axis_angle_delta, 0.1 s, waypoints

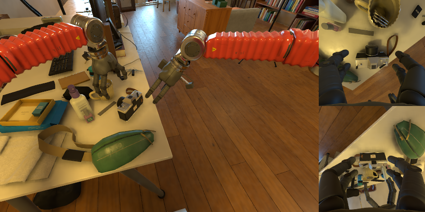R 576 -123 153, 24 44 -86, -80 59 8, 75, tips 18 -46 147, 18 45 147, -18 45 147, -18 -45 147. L 666 43 153, 11 -10 -99, 74 -66 15, 110, tips 18 63 147, 18 -63 147, -18 -63 146, -18 62 147. Camera 129 -20 540, 68 -18 -72, -25 -97 0

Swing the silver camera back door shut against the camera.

done
